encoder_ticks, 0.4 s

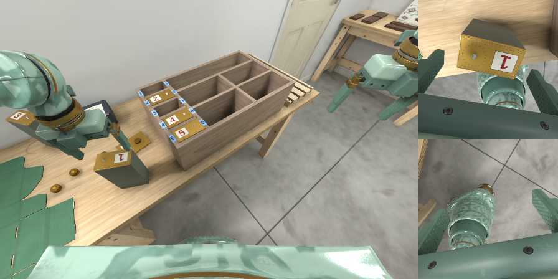R joints 108 72 -84 111 -127 129 6, 427 -372 283, 0 1 -100, -21 -98 -1, 110. L joints 124 69 -116 134 125 -99 106, 360 283 203, 0 0 -100, 22 -97 0, 110. Torso joints 306. Base. Head 0 54. Camera 151 0 546, 58 0 -81, 0 -100 0
3273,2871,1096,3307,598,3515,2111,110,3458,2835,728,3572,3474,923,3250,110,306,0,0,2048,2048,2668

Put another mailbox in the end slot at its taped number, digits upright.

3274,2871,1096,3307,598,3515,2111,110,3403,2824,720,3579,3399,968,3243,110,306,0,0,2048,2048,2668
